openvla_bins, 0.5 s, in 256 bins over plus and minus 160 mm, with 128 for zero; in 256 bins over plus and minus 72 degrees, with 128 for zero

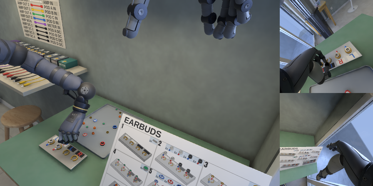R 45 -82 223, -6 87 49, 93 -13 34, 96, tips 15 -12 123, 21 106 124, 4 106 125, -13 107 122, -28 104 102. L -289 201 756, -5 87 49, 45 -42 79, 5, tips 17 -33 106, 18 -61 107, 7 -44 68, -10 -41 61, -21 -40 55. Base. Camera 618, 6 -87 -49

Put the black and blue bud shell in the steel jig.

128 128 128 128 128 128 255 128 128 128 128 128 128 128 128 128 128 128 128 128 128 128 119 148 114 127 144 136 8 128 128 128 128 128 128 128 128 128 128 128 128 128 128 128 128 128 128
